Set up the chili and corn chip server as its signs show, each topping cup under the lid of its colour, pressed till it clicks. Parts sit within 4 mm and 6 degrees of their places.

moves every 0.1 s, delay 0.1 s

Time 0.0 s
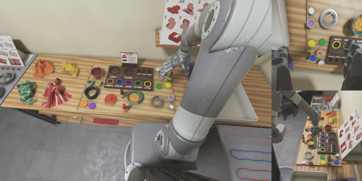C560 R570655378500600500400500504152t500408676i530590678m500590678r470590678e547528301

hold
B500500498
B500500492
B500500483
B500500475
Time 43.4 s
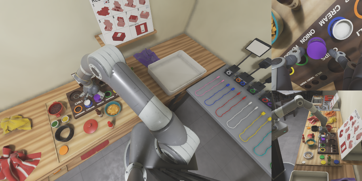C560 R420708360500600500403500523067t500454676i530623658m500544678r470623658e478570319

R506487499i500503497r500503497
R513490497i500504496
R519495495
R520500495r500504496
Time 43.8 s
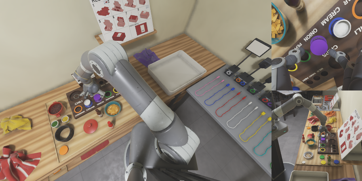C560 R424703359500600500403500523067t500454676i530622660m500544678r470622659e482564318

R517505496
R511508498
R505509499
R501508499r500503497
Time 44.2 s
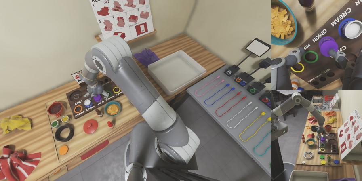C560 R430706358500600500403500523067t500454676i530622660m500544678r470622659e483563319

R500507500
R501507500r500503497
R501509499
R501511499m500502501
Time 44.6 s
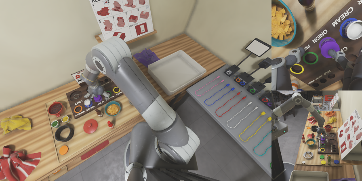C560 R429707358499600501403499523066t500454676i530622660m500543677r470621660e483564320

R502512499m500503502
R503512499m500504503r500503497
Rm500505503
Rm500506504
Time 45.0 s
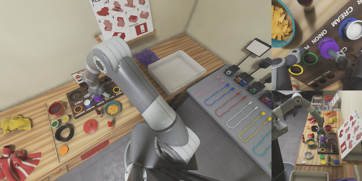C560 R429708358497600501403497523065t500454676i530622660m500542676r470621661e483564320

Rr500503497
R502509499m500507504
R502504499m500507504r500503497
R502497499t500504500i500503497m500499503r500506495
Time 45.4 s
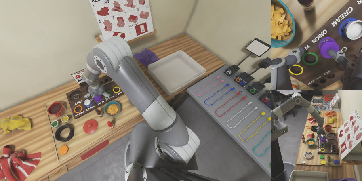C560 R430708358497600501403497523066t500454676i530622660m500543678r470619662e483563320

R501488497t500510500m500496501
R502479492501500497500t500505500m500494499
R508475481502500498500t500505500m500493499r500503497
R513476471503500499500t500504500m500494499
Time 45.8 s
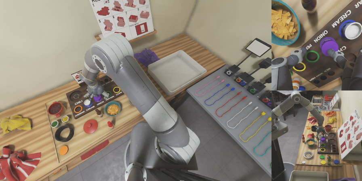C560 R432700353500600502403500523056t500460676i530621660m500539678r470624658e485557314

R517479463504500499500t500503500i500502498m500496499r500500499
R518481456504500498500t500503500i500504497m500497500r500502498
R519483453505500498500i500503497m500497500r500502498
R520485453506500498500t500501500i500504496m500500501r500505496
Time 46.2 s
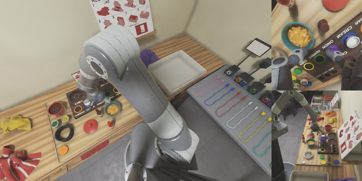C560 R440691335501600509403499523048t500463676i530623659m500534678r470620661e489543298

R521487453506500497500t500501500m500499500r500503497
R520488453505500497500r500505496
R518490455505500498500r500502498
R518494458505500498500
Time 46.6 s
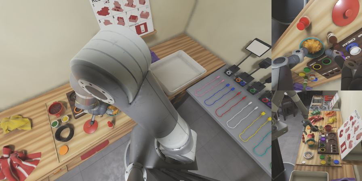C560 R448686314503598518403499523047t500463676i530625657m500534678r470624657e494534279

R515500465504500498500e503494470
R511505473e498498477
R507508484502500499500e494502486
R504509492e491504493
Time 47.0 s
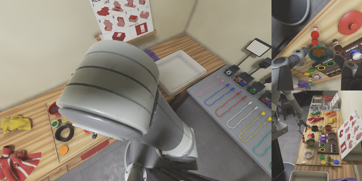C560 R454687302505597523403499523047t500464676i530625657m500534678r470624657e494533268

R501507497e493504497
Re497502500
hold
hold
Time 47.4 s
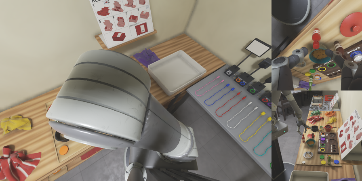C560 R454689302505597523403500523047t500464676i530625657m500534678r470624657e492534267

R501504500
R501509500
R500514500
R500519500
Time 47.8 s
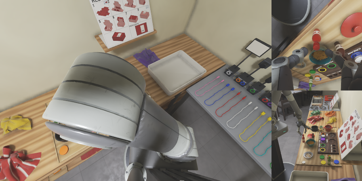C560 R454693302505597523403500523047t500464676i530625657m500534678r470624657e489536267

R500522500
R500522501
R501520501
R501518500
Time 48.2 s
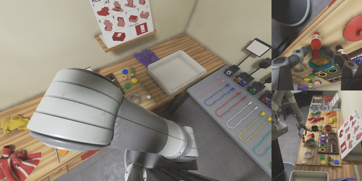C560 R454702302506597523403500523047t500464676i530625657m500534678r470624657e480543267

R500514499
R500512499t500504500m500496500
R500509500t500505500m500495500
R500506500t500505500m500495500
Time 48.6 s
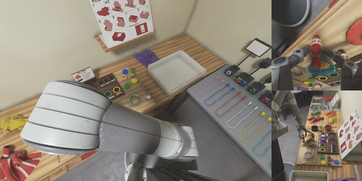C560 R454708302505597523403500523042t500466676i530625657m500531678r470624657e475547266

R500503500t500505500m500495500
Rt500505500m500495500
Rt500505500m500495500
Rt500501500m500495500
Rt500502499i500499501m500496498r500499501
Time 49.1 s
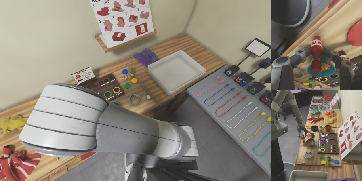C560 R454709302505597523403500523032t500470676i530625657m500526679r470624657e474548266

Rt500505498i500495505m500492497r500495504
Rt500508498i500493506m500488496r500493506
Rt500508498i500493506m500489497r500492506
Rt500508498i500492506m500489497r500492506
Ri500492506r500492506
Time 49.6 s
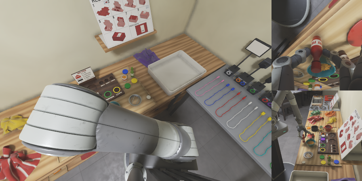C560 R454709302505597523403500523031t500471676i530618663m500525678r470617663e474548266

R500498500i500492506r500492505
R501493500i500492505r500492505
R501486501i500492505m500488496r500492505
R501477502i500493504r500492505
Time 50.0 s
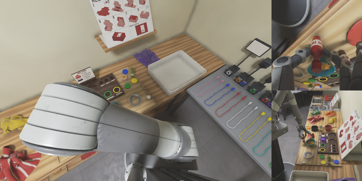C560 R454707302505597523403500523031t500471676i530608670m500525678r470607670e477545266

R501470502i500493504r500492505
R501468505i500494503r500493504
R502469508
R501473508i500496502
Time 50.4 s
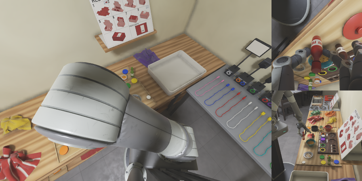C560 R455694304505597523403499523030t500471676i530600674m500525678r470599675e489536269

R501480507i500496502
R500489504
R500497501
hold
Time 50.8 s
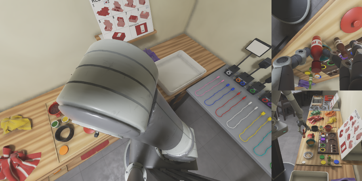C560 R455687306505597523403500523030t500471676i530597676m500525678r470597676e494533270

hold
R501494505
R501488511
R502482516
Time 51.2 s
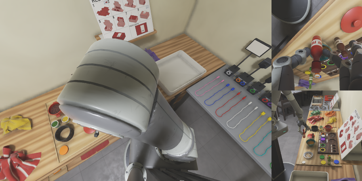C560 R455685308505597523403500523030t500471676i530596676m500525678r470597676e497532271

R504480519
R503482522
R503486525501501499500
R502489529
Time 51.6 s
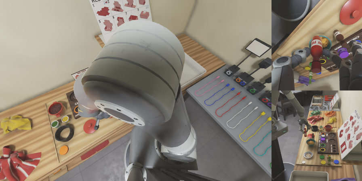C560 R456677317505597523403500523030t500471676i530596676m500525678r470597676e503529274

R502491532500501500500
R503494536500502500500
R502497539
R500501541500502500500
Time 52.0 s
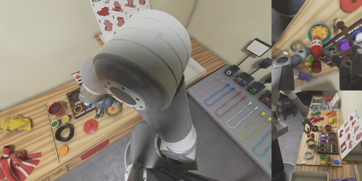C560 R457674332506597523403500525030t500471676i530596676m500525678r470597676e503530281

R500504544500503500500
R499507546501504500500
R497510547501504501500
R496512547501504501500
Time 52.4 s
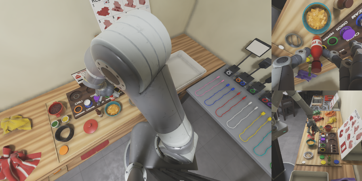C560 R457677352508597523405501530030t500471676i530596676m500525678r470597676e497536292

R495512547501504500500
R493513546501504500500e483523526
R492513546501505501500e484525527
R491513546501505501500e487526528
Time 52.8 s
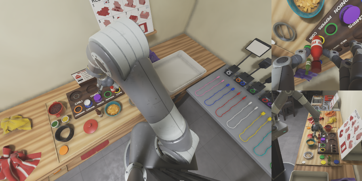C560 R455683373509597522407501537030t500471676i530596676m500525678r470597676e490546305

R490513545500504500500e488528528
R488513545500503500500
R487513545501504501500
R487513544501504501500
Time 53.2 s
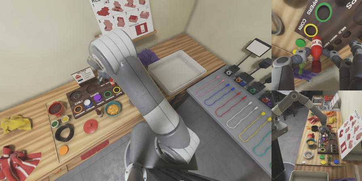C560 R450689393511597521410501543030t500471676i530596676m500525678r470597676e485560318

R486513543501503501500
R487512537
R489511530501501501500
R491508522501501501500
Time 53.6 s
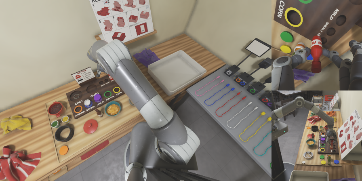C560 R444695411512597521412501547030t500471676i530596676m500525678r470597676e483576328

R494507515
R496508508501500500500
R498509503
R499505501
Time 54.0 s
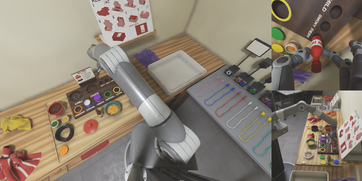C560 R442699417512597521412501548030t500471676i530596676m500525678r470597676e481584331

hold
hold
hold
R500503500
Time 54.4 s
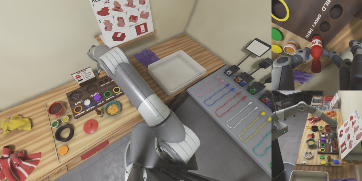C560 R441700417512597521412500548030t500471676i530596676m500525678r470597676e481584331

R501506500
R501508499
R500508499
R500507500
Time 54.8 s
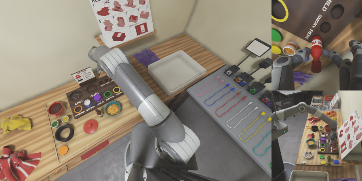C560 R442703417512597521412500548030t500471676i530596676m500525678r470597676e481586332

R500506500
R500505500
R500504500
hold
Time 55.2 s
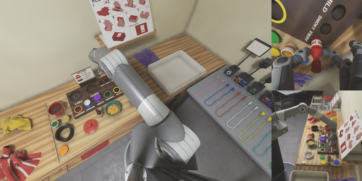C560 R441706417512597521412500548030t500471676i530596676m500525678r470597676e481587333

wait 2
Rt500506499i500499500m500491498r500499500
Rt500502499m500497499
Rt500499500i500501500m500501500r500501500
Rt500498500i500501500m500502500r500501500
Rt500497500m500503500
Rt500496500m500504500
Rt500494500i500514492m500506500r500513492
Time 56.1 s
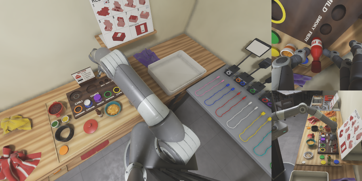C560 R441706417512597521412500548036t500469676i530596676m500528678r470598676e481587333

Ri500517490m500505500r500520487
Rt500497500i500516490r500520487
R500499500i500515489r500515489
R500495500i500512490m500501500r500509493
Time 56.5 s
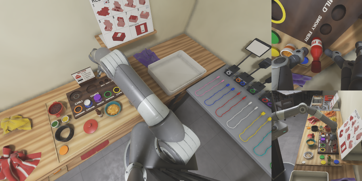C560 R441706417512597521412500548046t500464676i530613667m500533678r470617664e481587333

R500489499i500510492r500506495
R499485497500502500500t500492500m500508500
R497483495500504501500
R494483491500507501500
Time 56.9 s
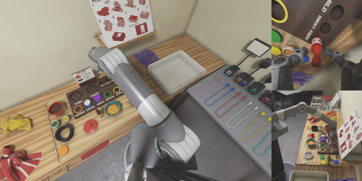C560 R441701416512597521413500549053t500461676i530624657m500537678r470624657e481583331

R493484487500510501500
R494485484501511501500
R496486482501511501500
R501487482500508501500
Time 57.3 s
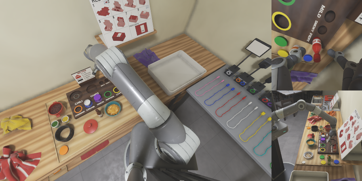C560 R438694410513597520422497562061t500457676i530624657m500541678r470624657e479577325

R507489484500505501500
R516491486500502501500
R523492487500499501500
R530494489500496502500
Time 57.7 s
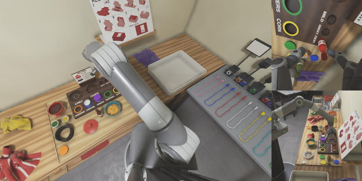C560 R443689403512597520426495567062t500456676i530624657m500541678r470624657e482566321

R535496491499494502500
R536497496498495501500
R531499501497496501500
R526503507496499501500
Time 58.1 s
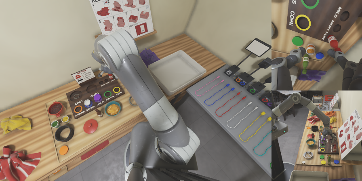C560 R457688400508598520421494561062t500456676i530624657m500541678r470624657e492557321

R522505513495503500500
R520505515495505501500
R519503517496504503500
R520502517498503505500
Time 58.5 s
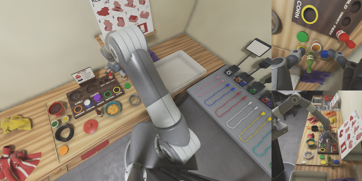C560 R467690406507599513423497564062t500456676i530624657m500541678r470624657e499560328

R522503515500502505500
R518507513500501504500
R511511510
R504518510500501499500
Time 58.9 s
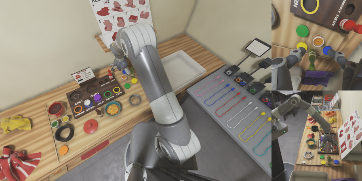C560 R475692412501599512425493566062t500456676i530624657m500541678r470624657e505562334

R498524510499502497500
R496527507499502496500
R495525506499502496500
R496519504499501497500
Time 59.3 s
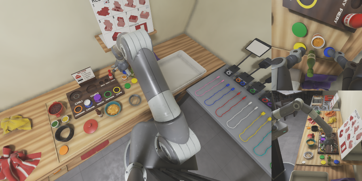C560 R475703416506599510427498568062t500456676i530624657m500541678r470624657e500573339

R497514502500500498500
R499509501
hold
R500500500500501500500
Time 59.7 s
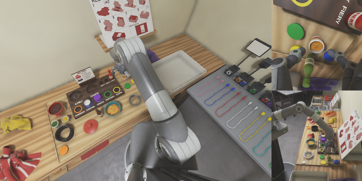C560 R474708417508599509427500568062t500456676i530624657m500541678r470624657e498577340

R500499500e497501498
Re497500498
hold
hold
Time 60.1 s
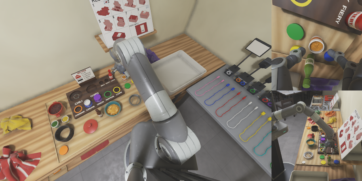C560 R474708417509599509428500569062t500456676i530624657m500541678r470624657e497577339

R500503500
R500506500
R500509500
R500512501
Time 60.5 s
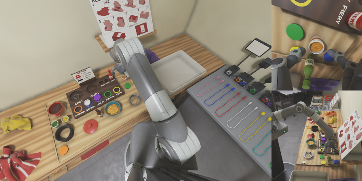C560 R474710417509599509428500569062t500456676i530624657m500541678r470624657e497579340

R500513501
R500512500t500501500m500499500
R501509499t500505500m500495500
R501506500
